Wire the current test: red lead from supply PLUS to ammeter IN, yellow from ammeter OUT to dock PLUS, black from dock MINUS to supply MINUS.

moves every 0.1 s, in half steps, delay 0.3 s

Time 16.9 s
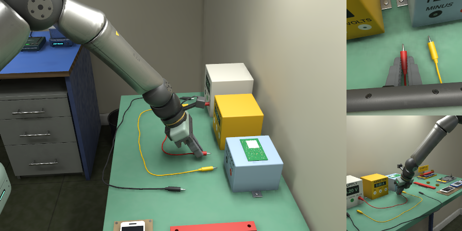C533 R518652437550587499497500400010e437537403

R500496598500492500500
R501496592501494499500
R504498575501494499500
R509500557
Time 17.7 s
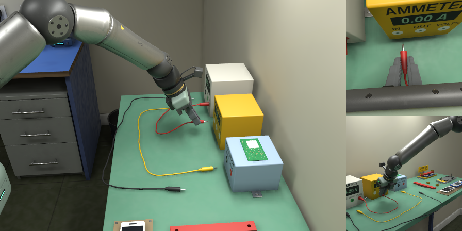C533 R519646470550587503506500400010e438546411

hold
hold
hold
hold
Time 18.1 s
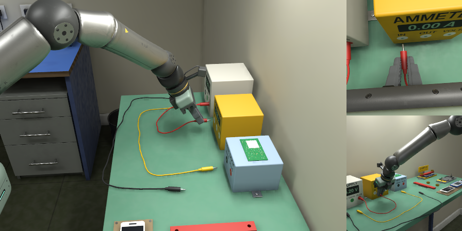C533 R521647471550587503506500400010e440549411

hold
R503500500
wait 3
R507500502
R515500502
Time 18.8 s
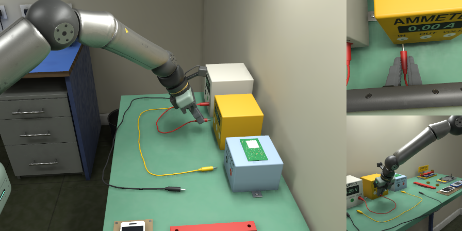C533 R522647471550587503506500400010e440549411

R521500499
R520500498
R521500499
R526498498
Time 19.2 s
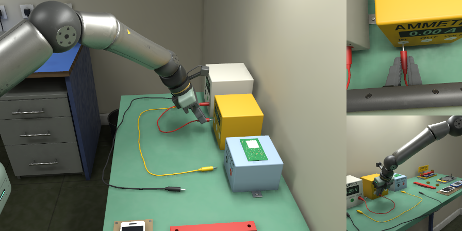C533 R524647471550587503506500400010e441551411

R527498497
R530498497
R518498499
R510498499
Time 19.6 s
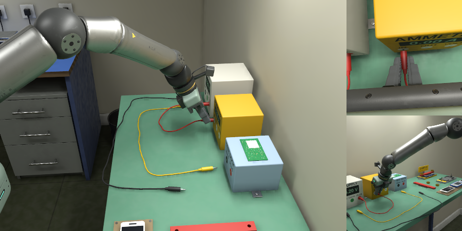C533 R527647471548587503507500400010e444554410

R503498500
R496498501
hold
hold
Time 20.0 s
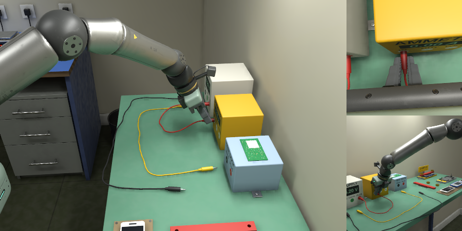C533 R528647471549587503506500400010e444554410

R497498500500500500514
hold
hold
hold
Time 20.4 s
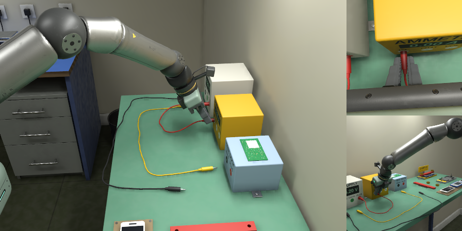C533 R528647471550587503506500400010e443554411

R497500500
R492490500
R486478499
R477464505
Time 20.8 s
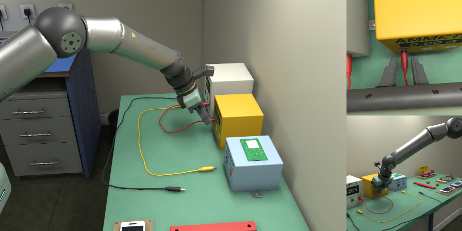C533 R527647471550587503506500400024e443553411

R468460516500498500500
R456470538500492497500
R451484559500488497500
R449494574500486497500
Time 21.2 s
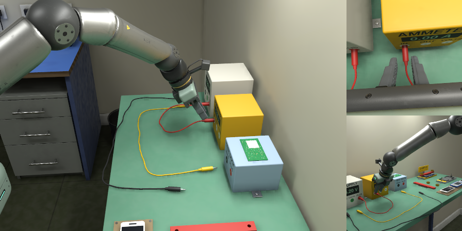C533 R522640473550587504507500400024e440547410

R451500580500486497500
R454508583500486497500
R459512582500484497500
R465514574500486497500
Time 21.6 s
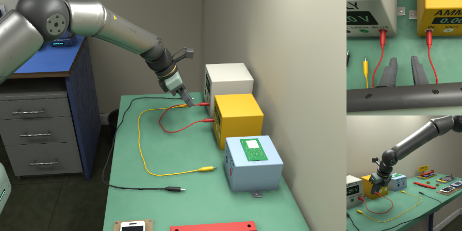C533 R512638486551585508516500401024e435546414

R473514563503488497500
R481512545501492499500
R489508526500494497500
R494502514
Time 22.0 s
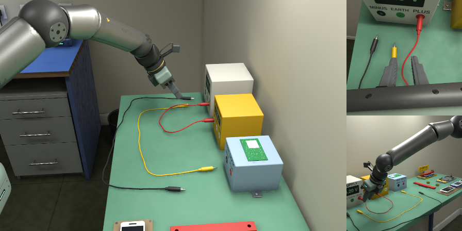C533 R503640505552584515528500404024e431554424

R498500504
hold
hold
R507512502501500501497
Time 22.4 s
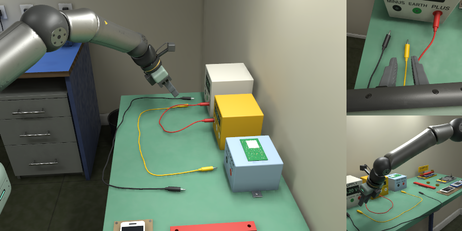C533 R501641508552584516530500405024e430556426

R515524505
R525536507
R527540508
R522536507
R515524505
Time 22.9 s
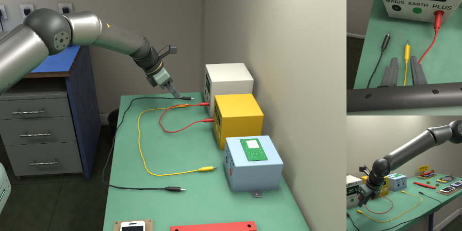C533 R503644509552584517530501405021e431559427

R510516499
R505516493
R502516493
R501516499
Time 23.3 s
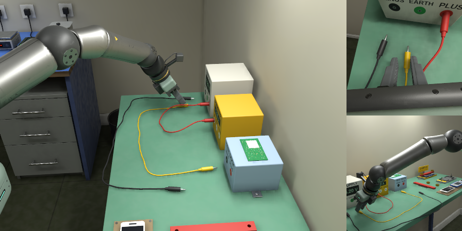C533 R508651510552584517530500405021e434569429

hold
R500502500
R500502500500500500479
hold
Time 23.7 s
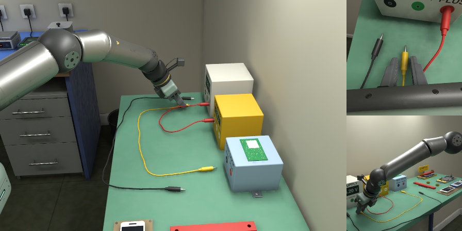C533 R509655509552584517530501405021e434570429

R500502500
hold
hold
hold
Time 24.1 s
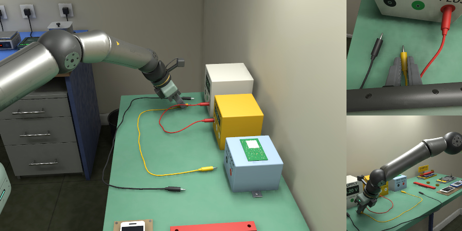C533 R509655509552584517530501405010e434570429

R499488501
R499472501
R499450501500502500500
R497440500500504500500
R497448494500504500500
R499464484499504501500
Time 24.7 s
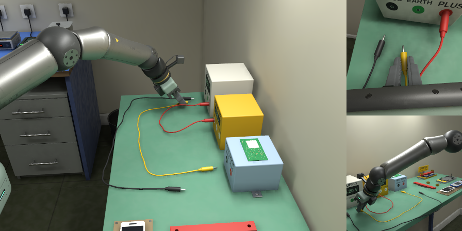C533 R508649509552584517530500404010e434567428

R506480468499506501500
R511492449500508500500
R514498430500508500500
R515500413500510500500
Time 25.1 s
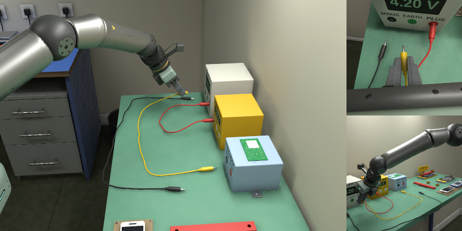C533 R508641507552584515527500404010e433561426

R517500403500512500500
R520502400499512499500
R520502400499514501500e494458470
R518502404499514501500e495464472
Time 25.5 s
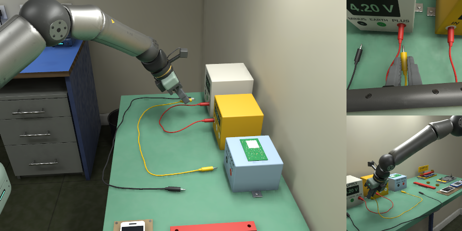C533 R511641490553584511520501402010e434550419

R519504417500510500500
R521510434500508500500
R523516457
R526520478500504500500
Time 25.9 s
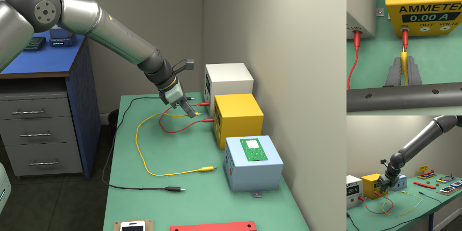C533 R515641468554584506510500401010e433540412

R524522491
R520518498
R511510500
hold
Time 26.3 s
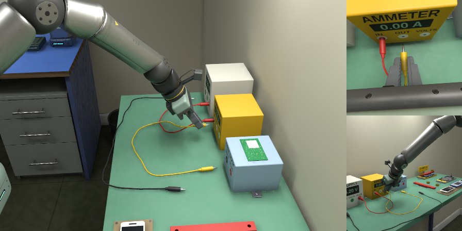C533 R521645460554584504506500400010e435540409

hold
hold
R508500500
R517500501
R520502501
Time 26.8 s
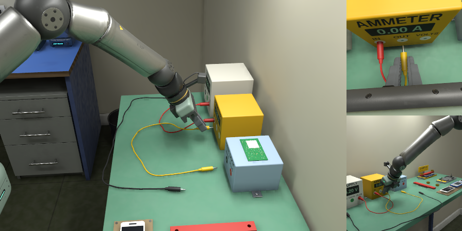C533 R523647460555584504506500400010e437543409

R521500502
R521498499
R526498498
R526498498
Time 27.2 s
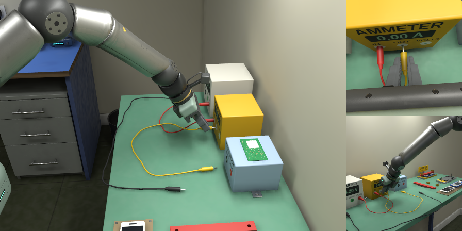C533 R526647460554584504506500400010e440546408

R527498497
R517498498
R508498500
R501498501
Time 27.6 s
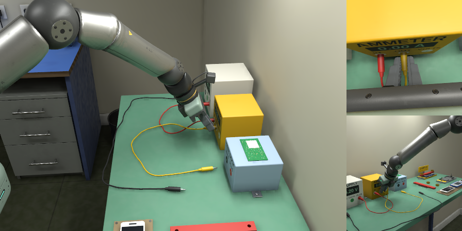C533 R529647461553585503506500400010e443548407

R496498501
R494500500
hold
hold
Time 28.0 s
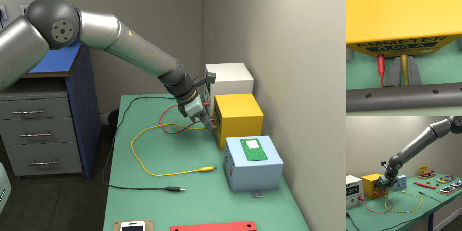C533 R529647461554584504506500400010e441547408

hold
R500500500500500500500
hold
hold
hold
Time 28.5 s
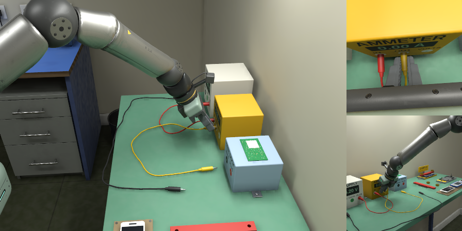C533 R529647461555584504506501400010e441547408

R499500501500500500514
hold
hold
hold
R496494498
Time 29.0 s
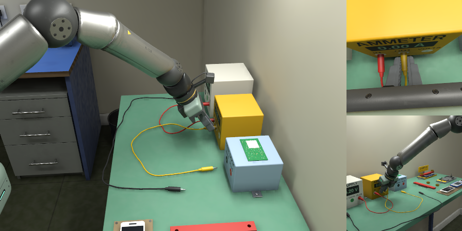C533 R529647461555583504506501400023e441547408

R487482498499500501500
R476470492
R467462479
R465462459500500503500
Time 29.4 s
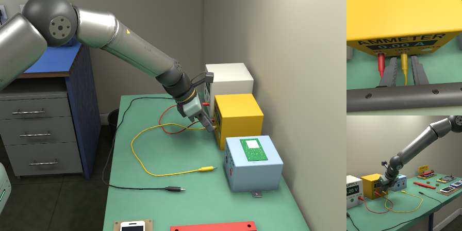C533 R528646461555584504506500400024e441546408

R467478429
R474494407500502506500
R479504397500502506500
R486510399500500506500
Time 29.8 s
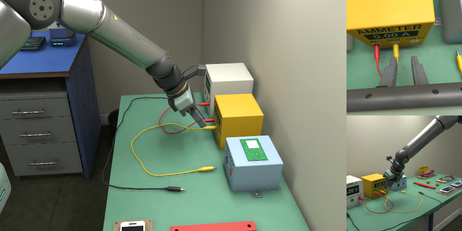C533 R521638454554584504506500400024e436537404

R492516409500500506500
R496516425500502506500
R498512448
R500506470499500501500
